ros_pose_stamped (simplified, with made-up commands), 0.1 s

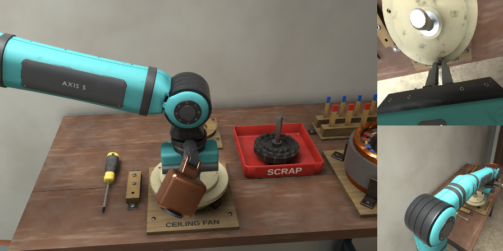R 650 189 81, 1 0 -100, 93 36 0, 10. Camera 841 -394 639, -26 80 -53, 95 30 -3
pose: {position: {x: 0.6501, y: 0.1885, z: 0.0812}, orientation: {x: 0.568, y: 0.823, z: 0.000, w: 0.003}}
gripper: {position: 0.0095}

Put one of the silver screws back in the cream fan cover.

pose: {position: {x: 0.6504, y: 0.1883, z: 0.0769}, orientation: {x: 0.568, y: 0.823, z: 0.000, w: 0.003}}
gripper: {position: 0.0003}
